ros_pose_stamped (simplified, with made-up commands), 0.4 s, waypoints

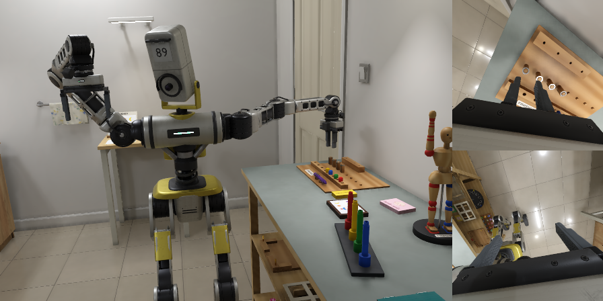R 282 -289 397, 0 0 -100, 0 -100 0, 110. L -216 703 110, 1 0 -100, 94 34 1, 29. Base. Camera 1498 -9 559, -96 11 -24, 13 99 -5
right_pose: {position: {x: 0.2820, y: -0.2888, z: 0.3974}, orientation: {x: -1.000, y: 0.001, z: 0.000, w: 0.000}}
right_gripper: {position: 0.1100}
left_pose: {position: {x: -0.2158, y: 0.7035, z: 0.1099}, orientation: {x: 0.573, y: 0.820, z: 0.001, w: 0.004}}
left_gripper: {position: 0.0289}
base: {forward: 0.0000, left: 0.0000, turn_left: 0.000}

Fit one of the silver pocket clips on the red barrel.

right_pose: {position: {x: 0.2820, y: -0.2888, z: 0.3976}, orientation: {x: -1.000, y: 0.001, z: -0.001, w: 0.000}}
left_pose: {position: {x: -0.2211, y: 0.7051, z: 0.0765}, orientation: {x: 0.574, y: 0.819, z: 0.001, w: 0.001}}
base: {forward: 0.0002, left: 0.0000, turn_left: 0.000}
